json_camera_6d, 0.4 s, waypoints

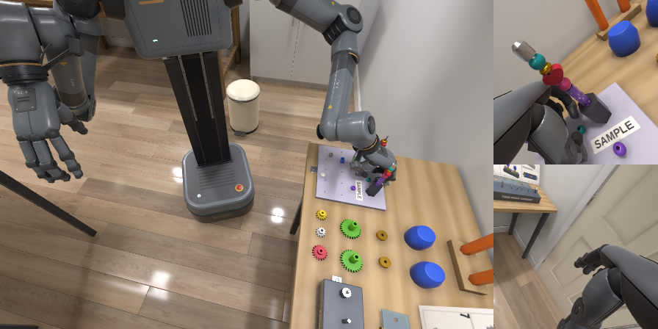R -348 -29 474, 2 58 81, 21 79 -57, 96, tips 17 -13 122, 29 106 124, 6 107 125, -18 107 121. L 379 39 712, 4 55 84, -99 -12 12, 9, tips 17 -28 108, 26 -65 109, 6 -44 75, -13 -40 66. Base. Camera 639, -2 -58 -81
{"right": {"position": [-0.348, -0.029, 0.474], "rotation": [0.977, -0.182, 0.106, 0.210, 0.793, -0.571], "gripper": 0.096, "thumb": [0.017, -0.013, 0.122], "index": [0.029, 0.106, 0.124], "middle": [0.006, 0.107, 0.125], "ring": [-0.018, 0.107, 0.121]}, "left": {"position": [0.379, 0.039, 0.712], "rotation": [-0.166, 0.829, -0.534, -0.985, -0.117, 0.124], "gripper": 0.009, "thumb": [0.017, -0.028, 0.108], "index": [0.026, -0.065, 0.109], "middle": [0.006, -0.044, 0.075], "ring": [-0.013, -0.040, 0.066]}, "base": [0.000, 0.000, 0.000]}

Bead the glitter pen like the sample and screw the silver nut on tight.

{"right": {"position": [-0.348, -0.029, 0.473], "rotation": [0.977, -0.182, 0.106, 0.210, 0.793, -0.571], "gripper": 0.096, "thumb": [0.017, -0.013, 0.122], "index": [0.029, 0.106, 0.124], "middle": [0.006, 0.107, 0.125], "ring": [-0.018, 0.107, 0.121]}, "left": {"position": [0.381, 0.048, 0.726], "rotation": [-0.167, 0.829, -0.534, -0.985, -0.118, 0.125], "gripper": 0.009, "thumb": [0.017, -0.029, 0.108], "index": [0.026, -0.065, 0.109], "middle": [0.006, -0.044, 0.075], "ring": [-0.013, -0.040, 0.066]}, "base": [0.000, 0.000, 0.000]}
